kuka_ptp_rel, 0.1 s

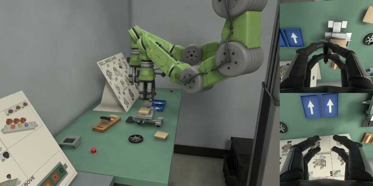R joints 0 -1 65 50 118 150 25, 540 -200 943, 0 0 -100, -4 100 0, 35, tips 18 -26 147, 18 25 146, -18 25 146, -18 -25 146. L joints -34 -7 53 70 69 -158 16, 426 -37 910, 0 0 -100, -5 100 0, 7, tips 18 9 146, 18 -13 146, -18 -12 146, -18 11 145. Torso joints 729. Base. Camera 119 918 1245, 32 -90 -29, -94 -34 -1

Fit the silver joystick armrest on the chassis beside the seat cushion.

R: GRIP(34.9)
L: PTP_REL {A1 -0.08, A2 0.11, A3 -0.72, A4 0.66, A5 -0.47, A6 0.32, A7 -0.79}
L: GRIP(0.0)
